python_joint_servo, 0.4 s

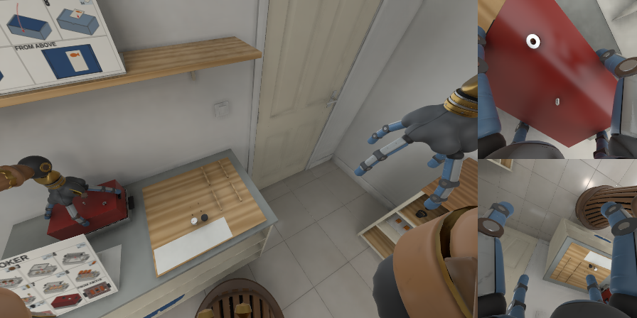R joints 104 95 -63 136 113 -104 -54, 356 -479 530, 0 0 -100, 0 100 0, 195, tips 0 -110 179, 109 0 179, 0 109 179, -109 0 179. L joints 78 89 -117 86 90 -64 28, 582 657 137, -1 0 -100, -94 -34 1, 174, tips 0 97 179, 141 0 161, 0 -96 179, -142 0 161. Torso joints 518. Base. Camera 113 -8 900, 66 -8 -75, -12 -99 0
right.servo_j([1.820, 1.664, -1.106, 2.370, 1.975, -1.814, -0.949])
right.gripper.move(0.195)
right.move_thumb(0.000, -0.110, 0.179)
right.move_index(0.109, 0.000, 0.179)
right.move_middle(0.000, 0.109, 0.179)
right.move_ring(-0.109, 0.000, 0.179)
left.servo_j([1.358, 1.548, -2.036, 1.504, 1.579, -1.114, 0.494])
left.gripper.move(0.174)
left.move_thumb(0.000, 0.097, 0.179)
left.move_index(0.141, 0.000, 0.161)
left.move_middle(0.000, -0.096, 0.179)
left.move_ring(-0.142, 0.000, 0.161)
torso.move(0.518)
base.move(0.000, 0.000, 0.000)

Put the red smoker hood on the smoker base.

right.servo_j([1.822, 1.663, -1.105, 2.371, 1.975, -1.815, -0.950])
left.servo_j([1.335, 1.546, -2.041, 1.487, 1.578, -1.136, 0.503])
left.gripper.move(0.159)
left.move_thumb(0.000, 0.065, 0.181)
left.move_index(0.134, 0.000, 0.166)
left.move_middle(0.000, -0.046, 0.178)
left.move_ring(-0.135, 0.000, 0.166)
